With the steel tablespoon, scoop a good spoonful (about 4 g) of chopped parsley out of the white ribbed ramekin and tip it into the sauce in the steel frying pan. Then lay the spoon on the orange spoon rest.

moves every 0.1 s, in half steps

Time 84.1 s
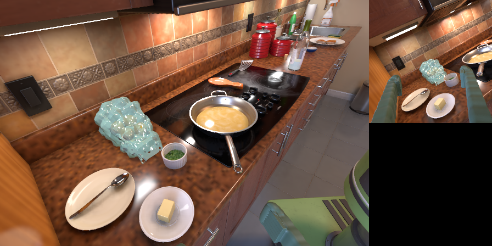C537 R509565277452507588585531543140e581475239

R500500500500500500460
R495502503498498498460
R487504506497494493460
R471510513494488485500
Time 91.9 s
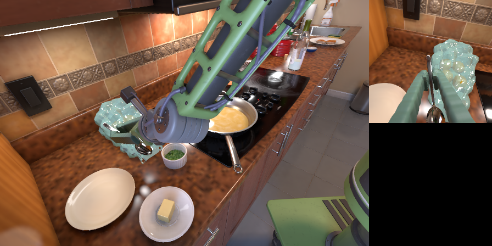C537 R442586359436549560555475580008e556470309

R559474538516546523500
R563478537518546525500
R565482535518546525500
R566488531518544527500
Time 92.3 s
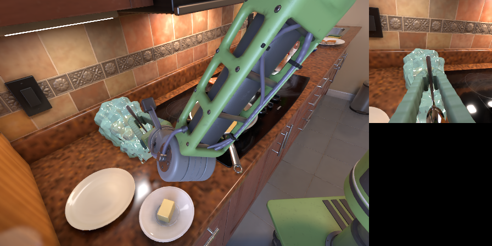C537 R457581368453530583582480553008e552476302

R570490530520544528500
R570494528522542528500
R569500526522538528500
R563504521520534524500
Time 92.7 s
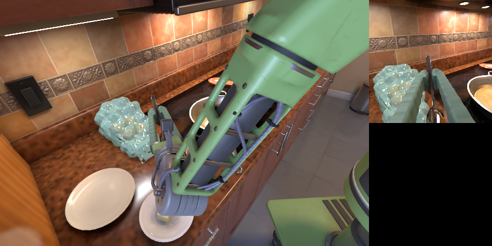C537 R473580374477509597597493524008e546490298

R553504513517526519500
R535504508512516512500
R519502505507510507500
hold
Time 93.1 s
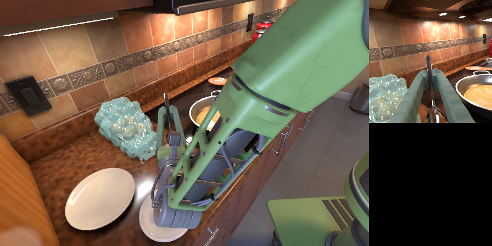C537 R480580375488500599599500512008e544500298

hold
hold
R500514500
R500528500
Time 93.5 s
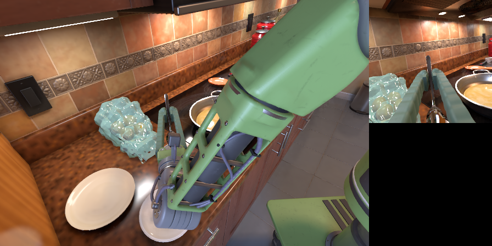C537 R480582375488500599599500512008e543501298

R500542500
R502550502
R502548500
R500536498
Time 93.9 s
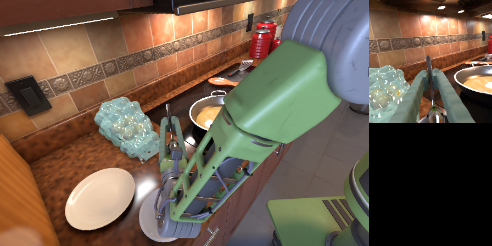C537 R480592375488500599599500512008e542510298

R501520492498498502500
R502508486
R503506484494500499500
R502508488488500498500
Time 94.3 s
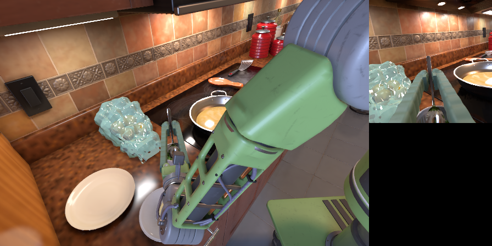C537 R481595373487503599599500513008e542511296

R501510492482500497500
R501514494478502496500
R501514496476502496500
R500516498476500498500
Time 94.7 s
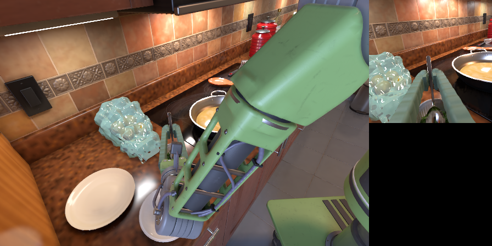C537 R481598372488519597599500513008e543502296

R499514506474500498500
R498510512472500495500
R496500513480498497500
R494490511492494501500
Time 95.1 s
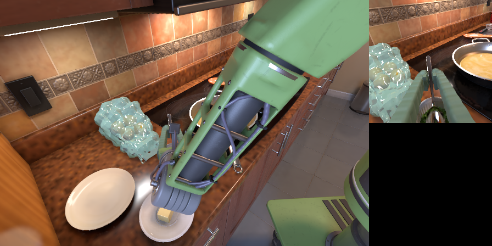C537 R480599374487534593599500514008e546492300

R492480509512488502500
R491474507528484505500
R490476500533482508500
R492482497533484510500
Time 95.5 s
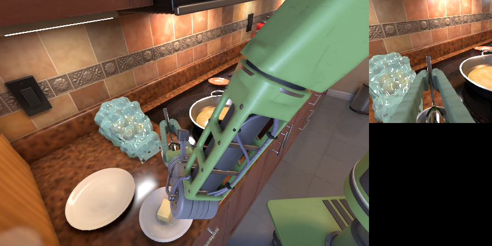C537 R478594375475516595597501526008e545494299

R494488497531486509500
R496496497525488506500
R504504499515492505500
R512508500
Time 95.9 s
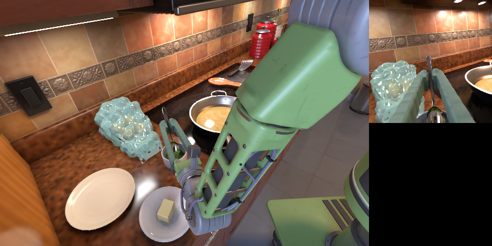C537 R479594374467500594594501533008e543504299

R515506496
R516502490496500497500
R512504488494502497500
R510506488492502497500
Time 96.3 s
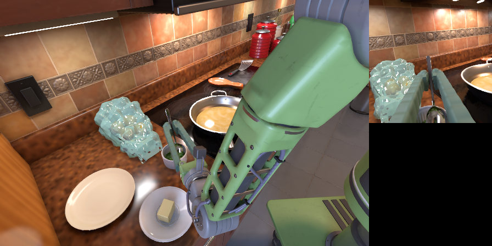C537 R482595372467503594595500533008e543503297

R504508488488500496500
R499510492485500495500
R492514497479502492500
R486516500475500492500
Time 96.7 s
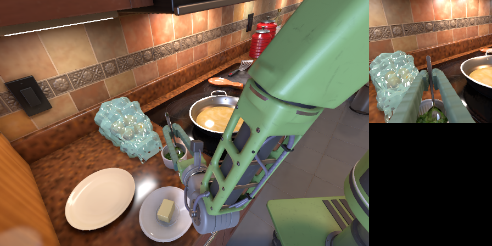C537 R481597371468517593595500532008e545496297

R485516506471500489500
R486514512469500489500
R489504514477506492500
R496494513488510496500
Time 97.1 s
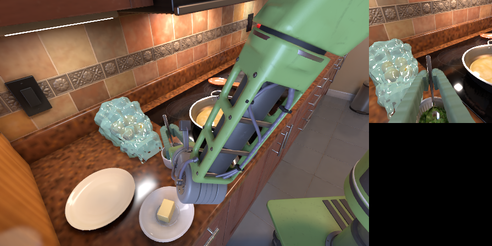C537 R478599374472535590596500530008e548486301

R502484511506518501500
R511478508519524505500
R513478504528526505500
R515480505530526505500
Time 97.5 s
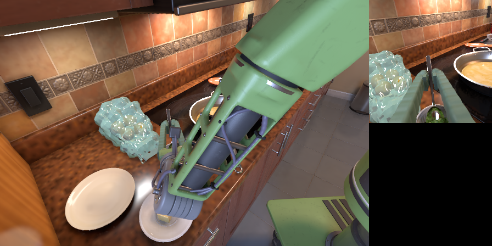C537 R480595375489522597599499512008e545495299

R516484503530526503500
R512490500528524501500
R509498497524520500500
R506502499518514501500
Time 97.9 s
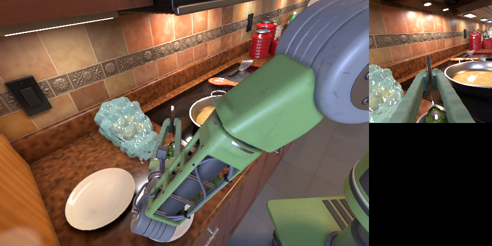C537 R483593375507503600600500493008e541516298

R498504498510506502500
R488506496
R486504489
R488504486498500500500
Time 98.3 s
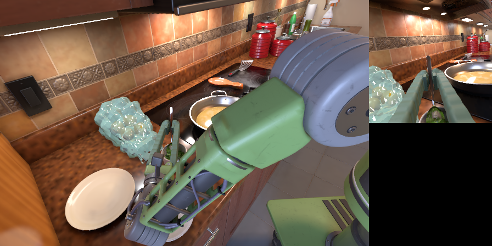C537 R481594374508501600600500492008e541524297

R490504484494500499500
R494506487490500500500
R500508490486500502500
R505512493481500503500
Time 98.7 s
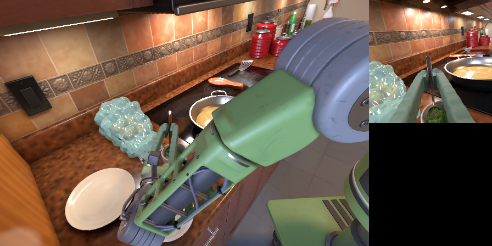C537 R480596371508509599600500492008e541521296

R510516500477500502500
R513518504473500502500
R514522513469502503500
R512524516465502502500
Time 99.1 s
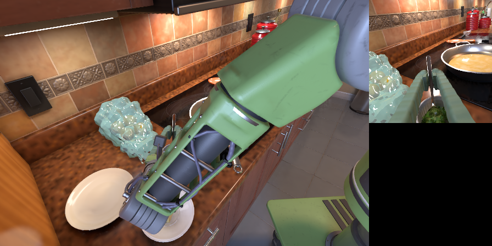C537 R483600373508530595600500492008e542507298

R507524517463502502500
R507522517463502504500
R505518517463500504500
R503512517465500502500
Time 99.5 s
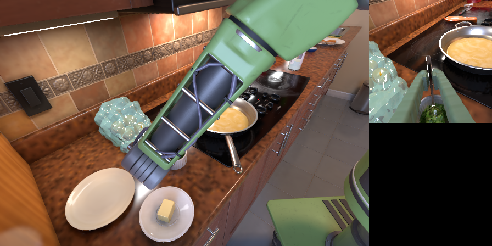C537 R484605376507554584600500492008e545493306

R501510516467500503500
R501510516467500503500
R503508519467500503500
R503506519467500503500
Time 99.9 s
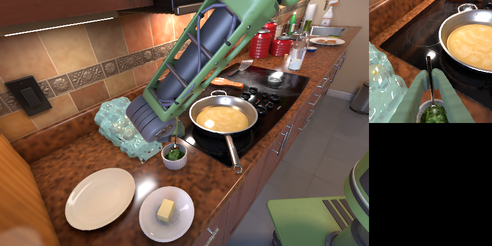C537 R485607380506573568600500492008e550482315

R500506514465500502500
R499506508465500502500
R500502502471500503500
R500498500479500503500
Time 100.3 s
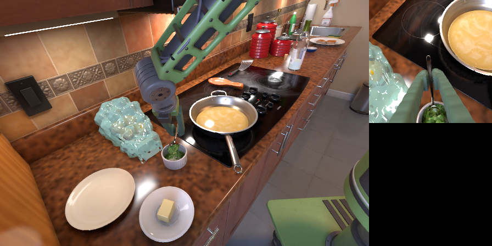C537 R485608382504587549600500492008e554476325

R500498498488500502500
hold
hold
hold
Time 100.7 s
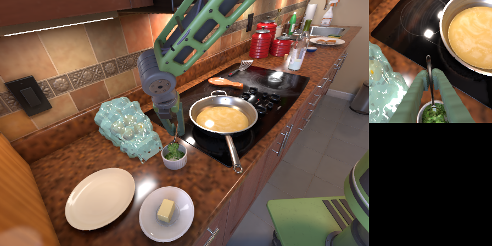C537 R485608382503589546600500492008e556474327

R500500500
hold
hold
R503494507502498498500
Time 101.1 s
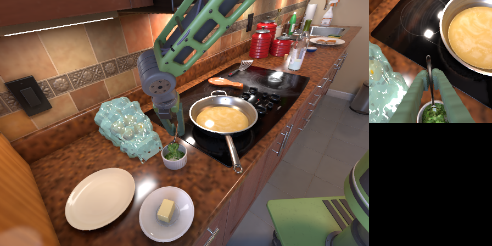C537 R485608382504588546600500492008e555474327

R506486515504494499500
R511474532507488497500
R518462548507482497500
R526454561509478495500
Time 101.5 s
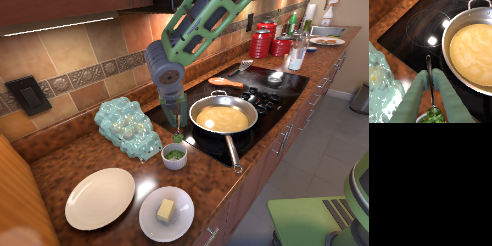C537 R488601390500586551600499503008e559470328

R537450571509474493500
R543456570510474489500
R548464567513476486500
R545472558513476480500
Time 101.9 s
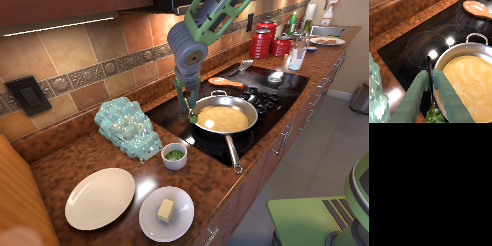C537 R497592406496582557597489523008e567460333

R541480547514478476500
R536488538515480472500
R528492529515482470500
R521494522515484470500
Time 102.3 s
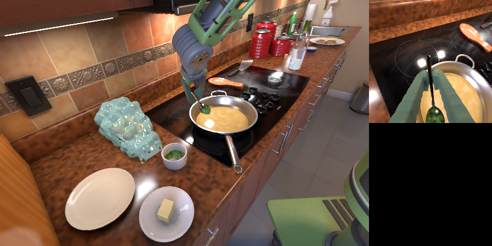C537 R505589414503576565587466535008e568460335

R517494517517486470500
R516494515517486468500
R514496513517486468500
R510496512515488468500
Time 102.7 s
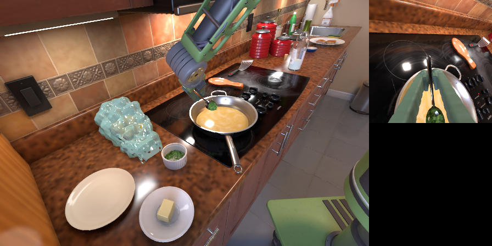C537 R508588417512565575572442538008e563465333

R509494510515488468500
R509494508517488468500
R509494508517488468500
R507496505517490468500
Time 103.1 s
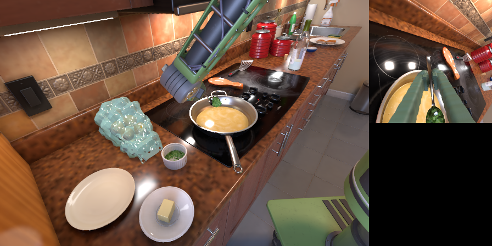C537 R510587419520551584552422535008e558473331

R507496505517490468500
R507496505517490468500
R507498505517490468500
R507498505517490468500
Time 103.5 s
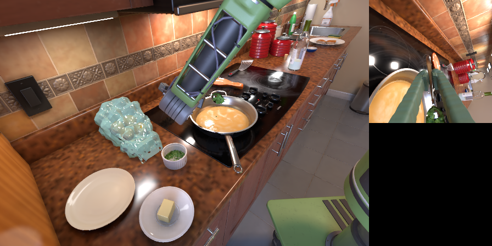C537 R512586420523534591528408527008e552482330

R505498505517488468500
R506498503517488468500
R506500503519490469500
R506500503519490469500
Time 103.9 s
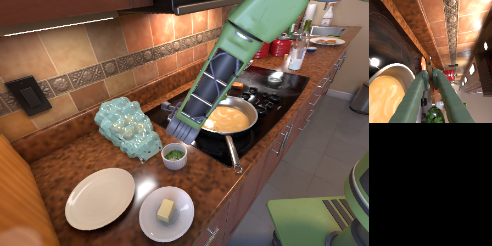C537 R513586421522515596503401515008e548492329

R505500505517490468500
R505498505517492468500
R503498505517492468500
R504500503517492470500
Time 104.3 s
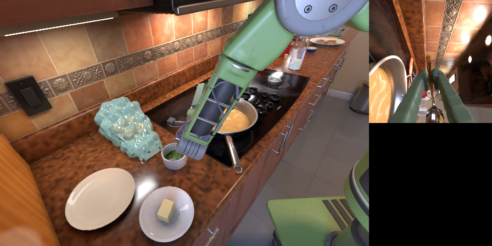C537 R513586422517498599478402502008e546502329

R504500501514492474500
R502500500511494482500
R502500500508496489500
hold
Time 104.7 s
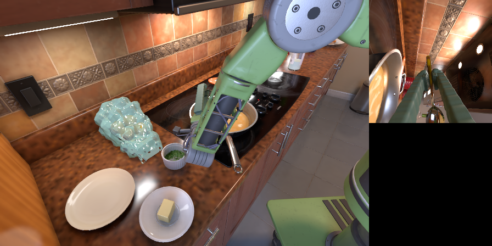C537 R514586422512489599467406493008e545508330

R500500500500500498500
hold
R500500500
hold
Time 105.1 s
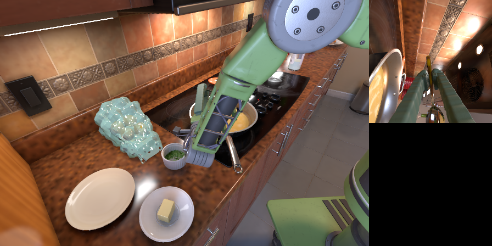C537 R514586422512489599466406493008e545508330

hold
hold
hold
R502500511495500503500
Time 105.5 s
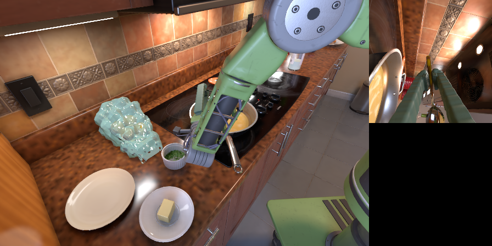C537 R514586422512489599467406494008e545508330

R507502521489500506500
R511506540480502513500
R516510560472504520500
R520512572465504527500
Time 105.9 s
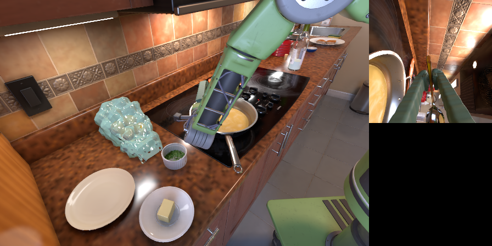C537 R517587433514507599478403510008e548499336

R523512579461504530500
R525512579458504532500
R525514581460502534500
R527516584460502534500
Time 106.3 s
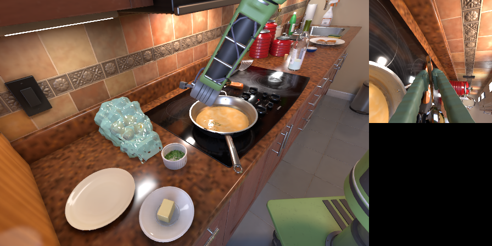C537 R522591451511539592503408539008e560481348

R529518582460500534500
R527522580462498536500
R530526578462494536500
R530528574464492535500
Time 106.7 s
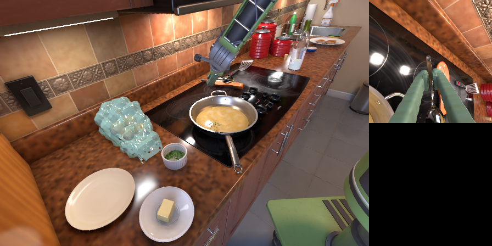C537 R529596469496564576525427563008e577469363

R531526570463492536500
R525522569465492539500
R521518568469492539500
R516514572471492542500
